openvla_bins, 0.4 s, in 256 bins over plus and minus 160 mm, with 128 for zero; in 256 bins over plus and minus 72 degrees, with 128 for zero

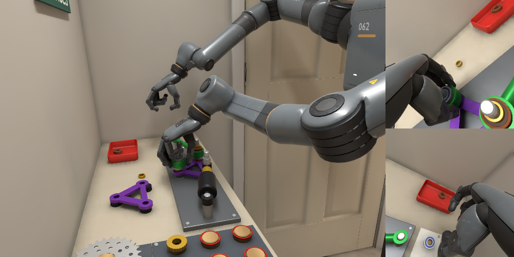R -101 -63 1017, 5 98 19, -100 6 -2, 23, tips 17 19 108, 26 73 109, 6 44 75, -13 41 66. L -43 91 809, 2 96 30, 99 -5 11, 31, tips 11 -19 123, 25 -65 124, 6 -68 123, -14 -43 56. Base. Camera 395, -5 -95 -31

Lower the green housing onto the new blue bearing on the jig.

128 128 128 128 128 128 61 128 128 128 128 128 128 128 128 128 128 128 128 127 122 125 127 117 124 43 128 128 128 128 128 128 128 128 128 128 128 128 128 128 128
